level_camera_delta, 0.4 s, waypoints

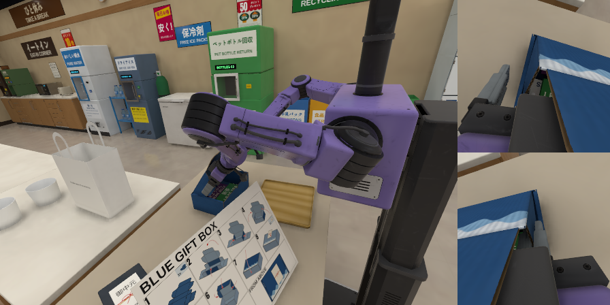R -17 493 942, -53 80 27, 50 4 87, 7. L -119 495 741, -53 81 26, 39 -4 92, 79. Base. Camera 637, -4 43 90, 100 9 0

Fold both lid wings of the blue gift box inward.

R499501501499500500498 L510487492499503499501 B500500500
